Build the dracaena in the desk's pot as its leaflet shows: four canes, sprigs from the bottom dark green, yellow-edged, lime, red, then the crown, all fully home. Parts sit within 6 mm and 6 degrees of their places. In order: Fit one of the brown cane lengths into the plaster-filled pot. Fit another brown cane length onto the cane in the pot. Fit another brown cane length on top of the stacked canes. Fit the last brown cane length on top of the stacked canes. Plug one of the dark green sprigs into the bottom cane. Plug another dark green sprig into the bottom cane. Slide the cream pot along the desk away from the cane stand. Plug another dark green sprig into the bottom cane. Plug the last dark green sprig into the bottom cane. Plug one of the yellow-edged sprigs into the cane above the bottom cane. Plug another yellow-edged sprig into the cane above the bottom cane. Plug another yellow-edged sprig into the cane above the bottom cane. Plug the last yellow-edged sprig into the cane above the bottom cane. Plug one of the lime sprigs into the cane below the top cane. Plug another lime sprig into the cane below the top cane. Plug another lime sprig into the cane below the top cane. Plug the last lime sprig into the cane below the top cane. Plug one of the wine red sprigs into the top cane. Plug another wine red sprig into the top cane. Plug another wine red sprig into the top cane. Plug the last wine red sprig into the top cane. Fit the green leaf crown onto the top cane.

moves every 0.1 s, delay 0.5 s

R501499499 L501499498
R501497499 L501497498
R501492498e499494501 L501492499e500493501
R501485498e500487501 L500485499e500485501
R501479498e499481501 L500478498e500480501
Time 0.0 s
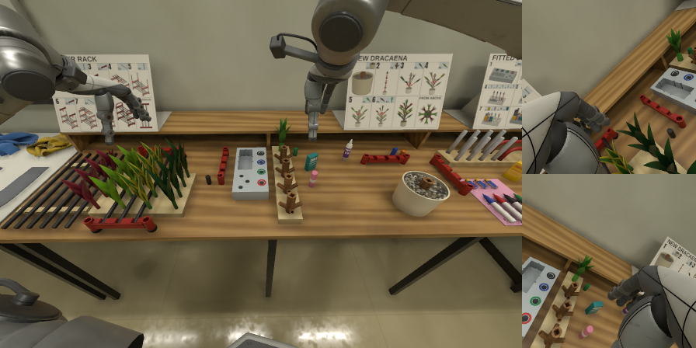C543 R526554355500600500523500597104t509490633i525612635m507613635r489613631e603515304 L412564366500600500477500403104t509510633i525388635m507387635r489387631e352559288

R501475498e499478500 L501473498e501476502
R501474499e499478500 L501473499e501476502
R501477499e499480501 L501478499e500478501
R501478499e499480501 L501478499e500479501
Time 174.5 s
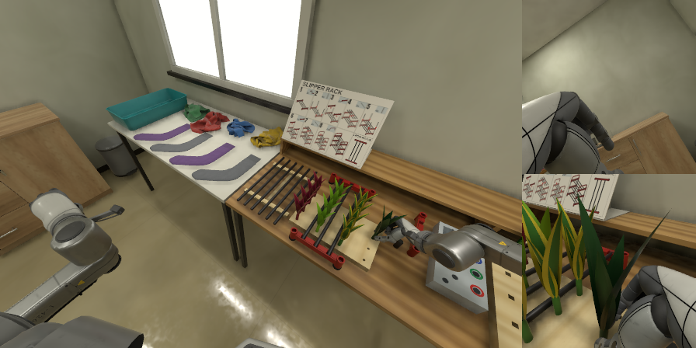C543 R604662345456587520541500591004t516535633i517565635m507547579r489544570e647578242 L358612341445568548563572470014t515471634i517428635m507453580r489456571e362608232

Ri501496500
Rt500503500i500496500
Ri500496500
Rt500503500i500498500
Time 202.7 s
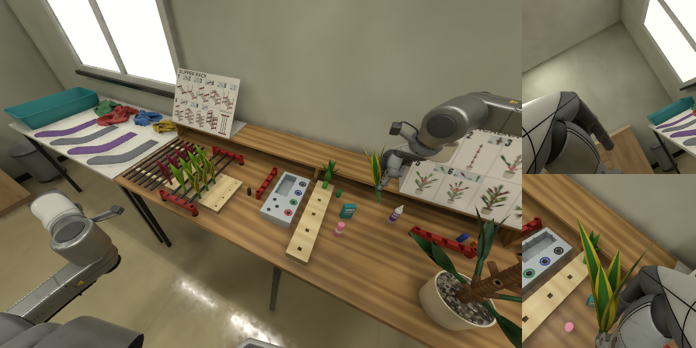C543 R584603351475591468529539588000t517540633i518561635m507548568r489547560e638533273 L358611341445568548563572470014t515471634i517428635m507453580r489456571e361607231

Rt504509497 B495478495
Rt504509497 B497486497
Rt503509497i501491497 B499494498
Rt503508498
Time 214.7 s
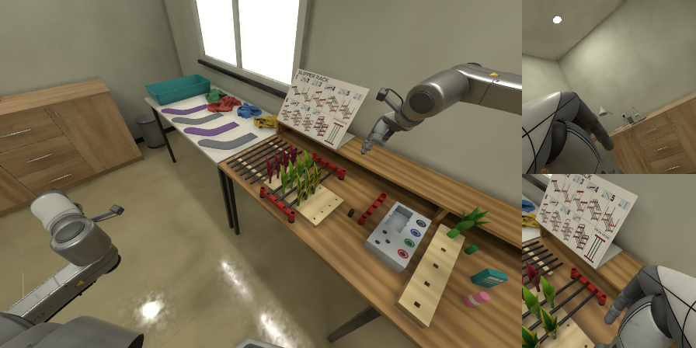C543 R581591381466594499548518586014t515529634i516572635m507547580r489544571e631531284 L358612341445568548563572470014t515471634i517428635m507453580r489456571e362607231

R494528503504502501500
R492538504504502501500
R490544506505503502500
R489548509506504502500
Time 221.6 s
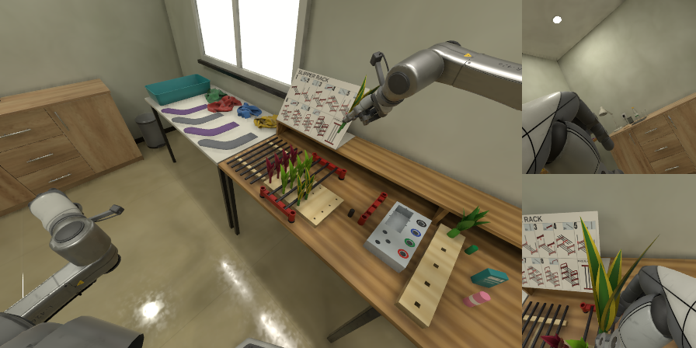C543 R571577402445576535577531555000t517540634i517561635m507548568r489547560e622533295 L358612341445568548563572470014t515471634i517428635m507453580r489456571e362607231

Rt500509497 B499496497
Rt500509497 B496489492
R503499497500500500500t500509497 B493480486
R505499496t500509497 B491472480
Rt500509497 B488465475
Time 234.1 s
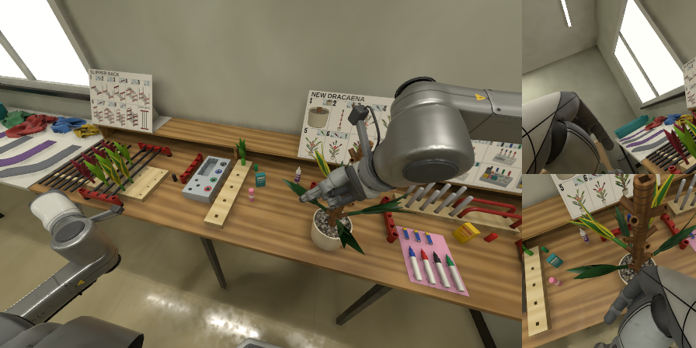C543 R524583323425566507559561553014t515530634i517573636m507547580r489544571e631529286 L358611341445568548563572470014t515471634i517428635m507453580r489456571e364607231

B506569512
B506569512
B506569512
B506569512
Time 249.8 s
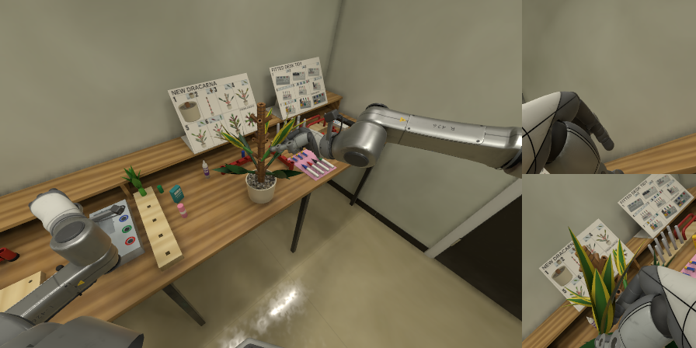C543 R508583371409540507515517597000t517539634i518559635m507548568r489547560e622546297 L358612341445568548563572470014t515471634i517428635m507453580r489456571e362607231

R523528532507505508500t500510497
R521525530507505507500t500510497
R516520524506504506500t500510497
R511516517505503505500t500510497
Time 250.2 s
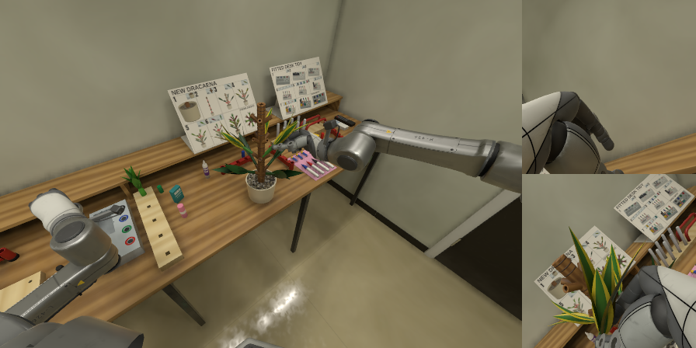C543 R511591384406532512517514598000t517539634i518559635m507548568r489547560e619553300 L358612341445568548563572470014t515471634i517428635m507453580r489456571e362607231

R506509510505502505500t500510497
R502504504504501504500t500510497
R501500501t500510497
Rt500510497
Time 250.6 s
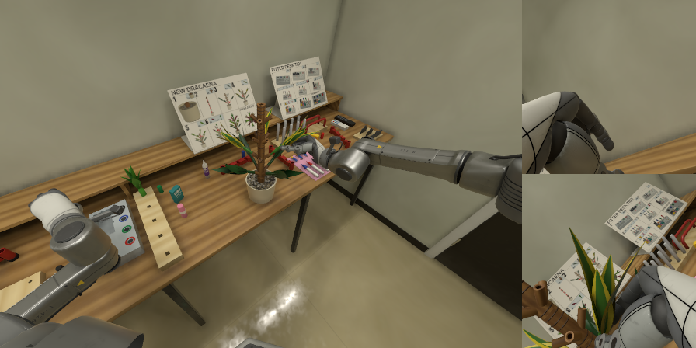C543 R519602398404520521522506597000t517539634i518559635m507548568r489547560e614558303 L358612341445568548563572470014t515471634i517428635m507453580r489456571e362607231

Rt500510497
Rt500510497
Rt500510497
R500501500t500510497
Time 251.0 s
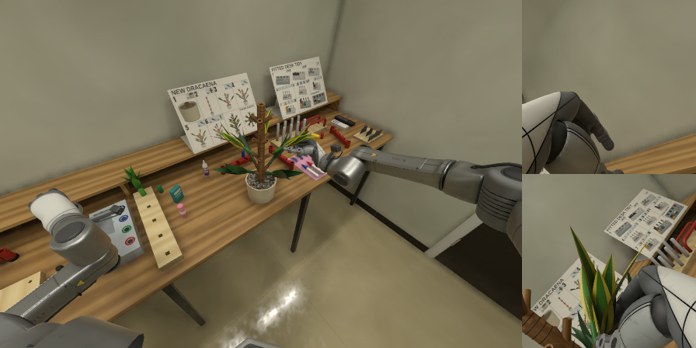C543 R521606402404513523524501597000t517539634i518559635m507548568r489547560e610565305 L358612341445568548563572470014t515471634i517428635m507453580r489456571e362607231

R498502501499499499500t500510497
R497502501t500510497
R497502500t500510497
R496504499t500510497
R495504499t500510497
R494504499t500510497
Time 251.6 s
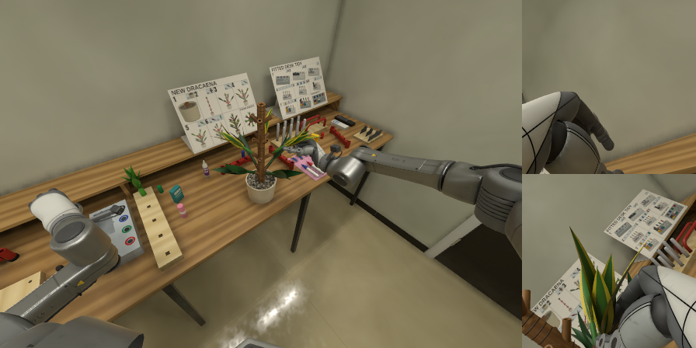C543 R521606403404512524524501597000t517539634i518559635m507548568r489547560e610565305 L358612341445568548563572470014t515471634i517428635m507453580r489456571e362607231

R494505500t500510497
R494505500500500500500t500510497
R495504499t500510497
R497501498t500510497
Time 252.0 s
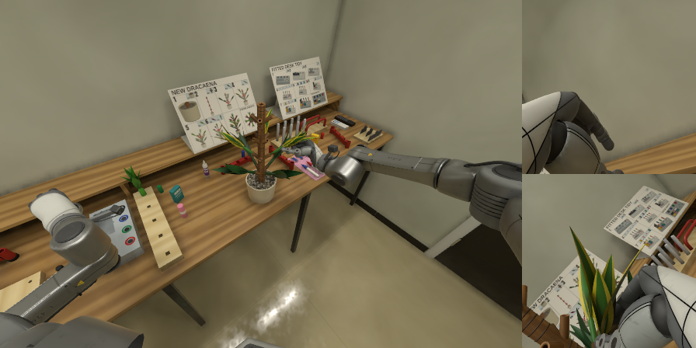C543 R519608404404514523523502597000t517539634i518559635m507548568r489547560e608565306 L358612341445568548563572470014t515471634i517428635m507453580r489456571e362607231

Rt500510497
Rt499510497
Rt499510497
Rt499510497
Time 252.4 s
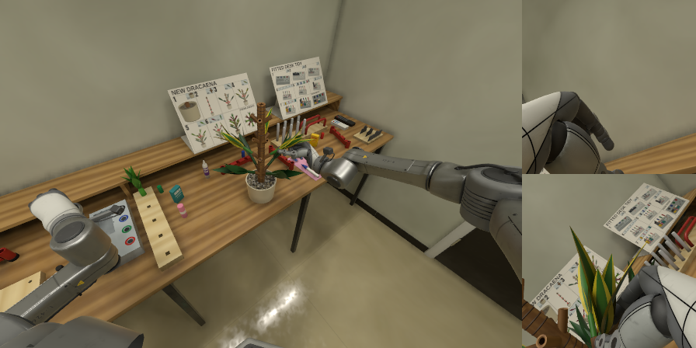C543 R517610404404514522523502597000t517539634i518559635m507548568r489547560e605567307 L358612341445568548563572470014t515471634i517428635m507453580r489456571e362607231

R500499499t499510497
Rt499510497
Rt499510497
Rt499508497i501492497
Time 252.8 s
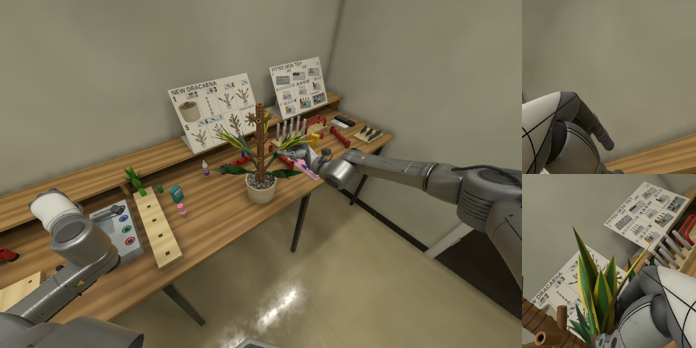C543 R516611404404514522523502597000t517539634i518559635m507548568r489547560e605568307 L358612341445568548563572470014t515471634i517428635m507453580r489456571e362607231

Rt500503499i501497499
Rt500499500i500501500
hold
Rt500499500i500501500
Rt500499500i500501500
Rt500498500i500503500
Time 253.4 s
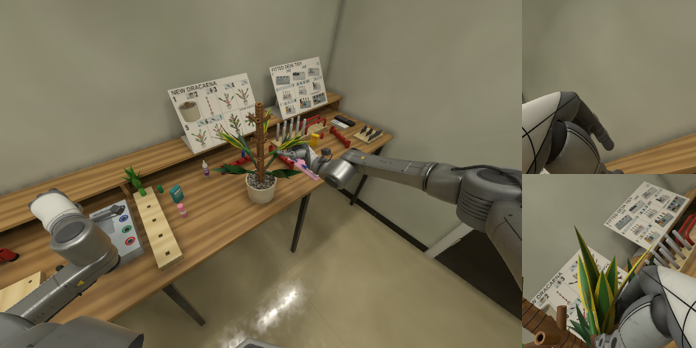C543 R516611404404514522523502597000t517539634i518559635m507548568r489547560e605568307 L358612341445568548563572470014t515471634i517428635m507453580r489456571e362607231

Rt499493500i499509500m500500502r500499503
Rt499492500i499510500m500500504r500499505
Rt499494500i499508500m500499504r500499506
Rt500498500m500499507r500499506
Ri499501500m500500505r500498505
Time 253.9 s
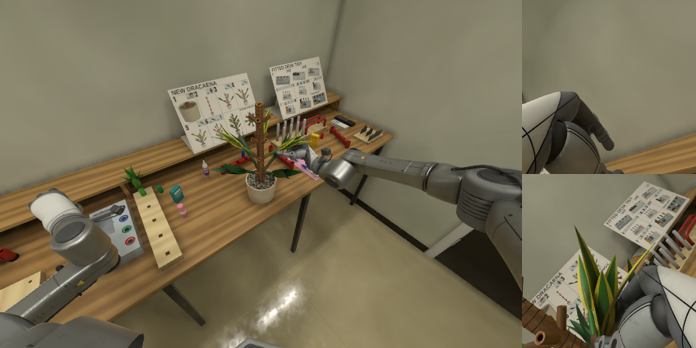C543 R516611404404514522523502597002t516537634i518561635m507548568r489547560e605568307 L358612341445568548563572470014t515471634i517428635m507453580r489456571e362607231

R501499498m500501504r500498504
R504503497m500500502
R507507496m500500502
R510509495m500500502r500500501
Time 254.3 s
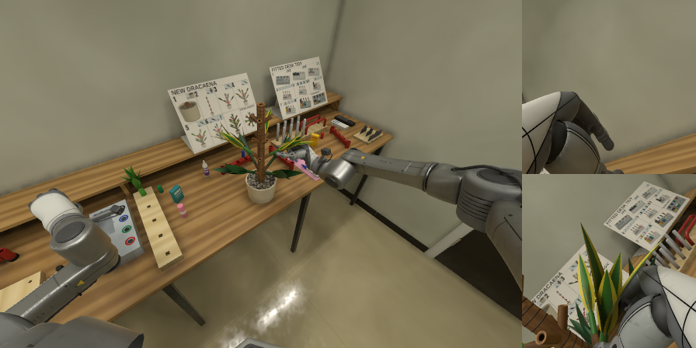C543 R516611404404514522523502597014t515529634i517571635m507548572r489546565e605568307 L358612341445568548563572470014t515471634i517428635m507453580r489456571e362607231

R511511494m500500502
R511512494
R512513494499500499500m499500501
R514514493499500497500
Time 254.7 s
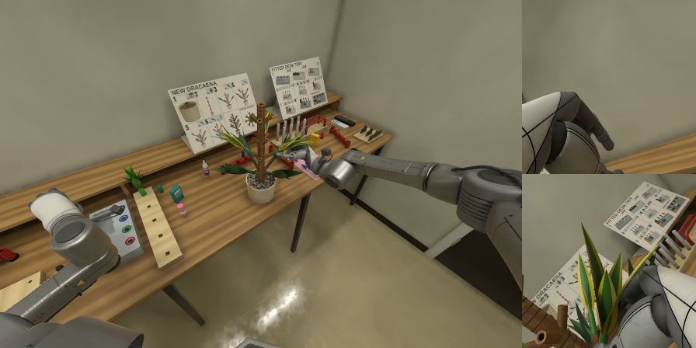C543 R516611404404514522523502597015t515529634i516572635m507548577r489544571e605568307 L359612341445568548563572470014t515471634i517428635m507453580r489456571e362607231

R516516491498500494500
R515521484497500492500m500500501
R511524476496498491500
R502525467496496491500
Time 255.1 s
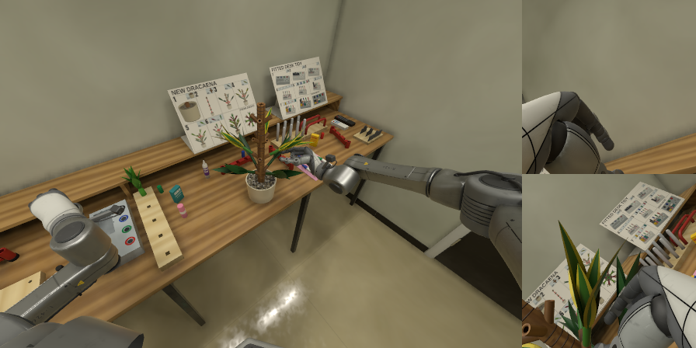C543 R520616402404514522523502597015t515529634i516572635m507547579r489544571e606570306 L358612341445568548563572470014t515471634i517428635m507453580r489456571e362607231

R493523461496494491500
R484519456496492492500
R477514455496490494500
R472510455497489495500
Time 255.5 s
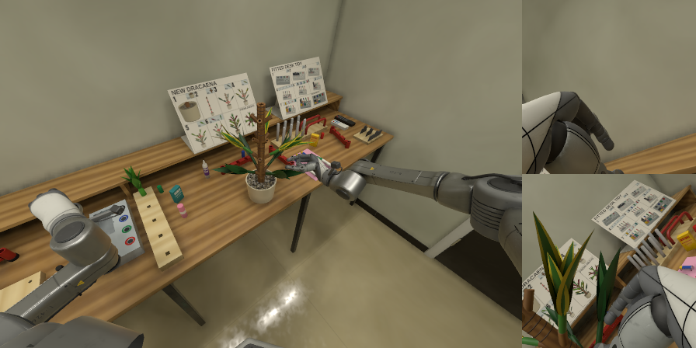C543 R526624398405522522523503597015t515529634i516572635m506547580r489544571e610570303 L358612341445568548563572470014t515471634i517428635m507453580r489456571e362607231

R469506456498489495500
R466501458499489495500
R465496459499489496500
R463491461500488496500
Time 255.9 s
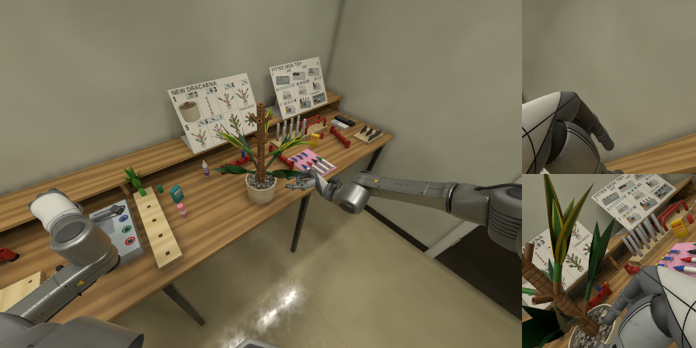C543 R524635382407535513516507598015t515529634i516572635m507547580r489544571e615571299 L358612341445568548563572470014t515471634i517428635m507453580r489456571e362607231

R462486463501488496500
R463481467501489496500
R465479470501490496500
R471479476501492497500
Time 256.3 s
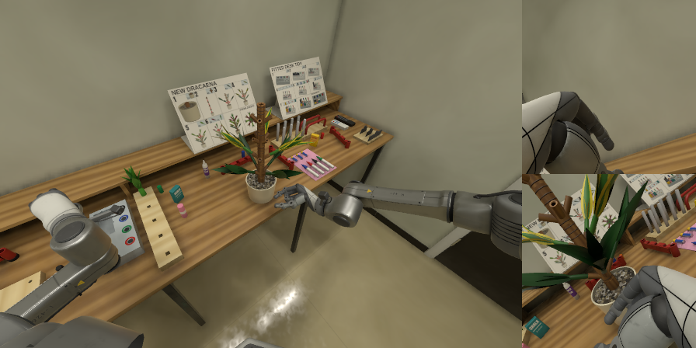C543 R511639364409542498502509600015t515529634i516572635m507547580r489544571e616574297 L358612341445568548563572470014t515471634i517428635m507453580r489456571e362607231

R476481481501494498500
R483485487500495498500
R489490490
R495494494500498499500
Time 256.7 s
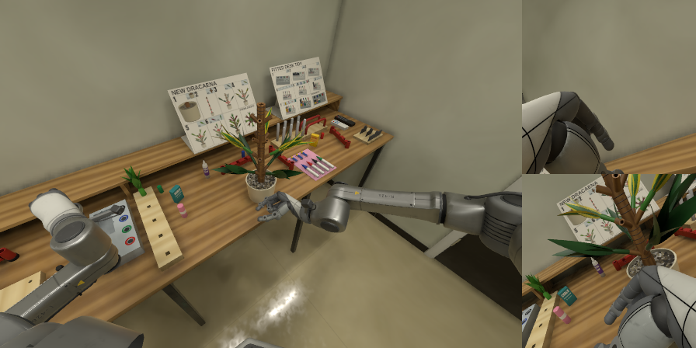C543 R495634348414548484486509599015t515529634i516572635m507547580r489544571e614575299 L358612341445568548563572470014t515471634i517428635m507453580r489456571e362607231

hold
R501498499
hold
hold
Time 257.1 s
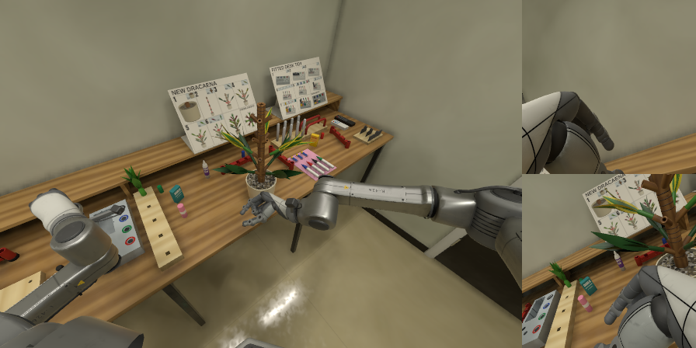C543 R484627340418552476477509597015t515529634i516572635m507547580r489544571e610574303 L359612341445568548563572470014t515471634i517428635m507453580r489456571e362607231

hold
B499501501
B495506505
B489514511
B483523517
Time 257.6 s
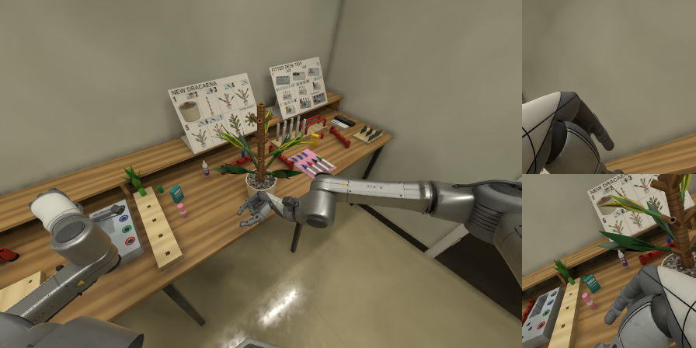C543 R483625339419552474476510597015t515529634i516572635m507547580r489544571e609572304 L359612341445568548563572470014t515471634i517428635m507453580r489456571e362608231

B477530523
B472536529
B467541533
B463545537
B460549540
